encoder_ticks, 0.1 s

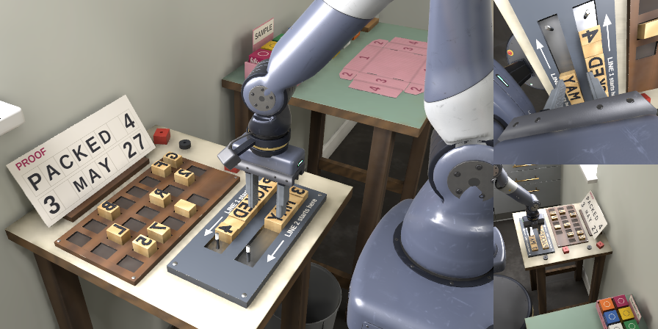R joints -11 23 119 0 37 -79, 352 57 54, 1 0 -100, 100 0 1, 44. Torso joints 459. Base. Camera 37 655 607, 42 -71 -57, -86 -50 -1
1922,2308,3406,2045,2474,1151,44,459,0,0,2048

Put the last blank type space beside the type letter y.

1914,2361,3308,2045,2520,1159,44,459,0,0,2048
